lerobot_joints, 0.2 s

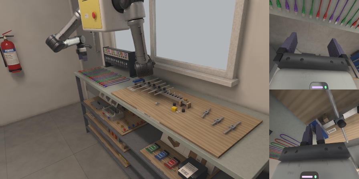R joints 4 7 -54 103 8 -99 84, 272 10 893, 0 0 -100, -47 -88 0, 14. L joints -51 17 54 117 48 -91 -33, 39 569 991, 0 0 -100, 0 -100 0, 94. Torso joints 558. Base. Camera -567 -1048 1337, 54 75 -38, 79 -61 -6
{"right_j1.pos": 4.0, "right_j2.pos": 7.4, "right_j3.pos": -54.3, "right_j4.pos": 103.1, "right_j5.pos": 7.7, "right_j6.pos": -99.4, "right_j7.pos": 83.8, "right_grip.pos": 15, "left_j1.pos": -51.0, "left_j2.pos": 17.4, "left_j3.pos": 54.3, "left_j4.pos": 117.4, "left_j5.pos": 47.8, "left_j6.pos": -90.5, "left_j7.pos": -33.4, "left_grip.pos": 100, "t1.pos": 557.9, "forward.pos": 0.0, "left.pos": 0.0, "turn_left.pos": 0.0}

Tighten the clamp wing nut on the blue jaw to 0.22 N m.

{"right_j1.pos": 4.7, "right_j2.pos": 7.7, "right_j3.pos": -55.0, "right_j4.pos": 103.2, "right_j5.pos": 8.4, "right_j6.pos": -99.5, "right_j7.pos": 82.0, "right_grip.pos": 15, "left_j1.pos": -51.0, "left_j2.pos": 17.4, "left_j3.pos": 54.3, "left_j4.pos": 117.5, "left_j5.pos": 47.8, "left_j6.pos": -90.5, "left_j7.pos": -33.4, "left_grip.pos": 100, "t1.pos": 557.9, "forward.pos": 0.0, "left.pos": 0.1, "turn_left.pos": 0.0}
